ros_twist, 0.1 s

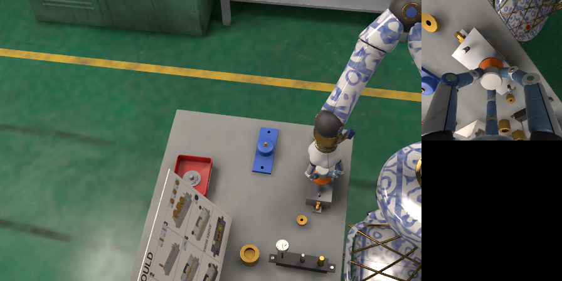R 380 -16 77, -1 0 -100, -28 96 0, 31, tips 0 -24 146, 21 11 146, -19 11 146. Base. Camera 417 793 1558, 17 -50 -85, -98 -19 -9

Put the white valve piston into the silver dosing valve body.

twist: {linear: {x: -0.006, y: 0.003, z: -0.029}, angular: {x: 0.00, y: 0.00, z: 0.00}}
gripper: {position: 0.016}
thumb: {thumb_x: 0.000, thumb_y: 0.000, thumb_z: 0.000}
index: {index_x: 0.000, index_y: 0.000, index_z: 0.000}
middle: {middle_x: 0.000, middle_y: 0.000, middle_z: 0.000}
cmd_vel: {linear: {x: 0.000, y: 0.000}, angular: {z: 0.00}}
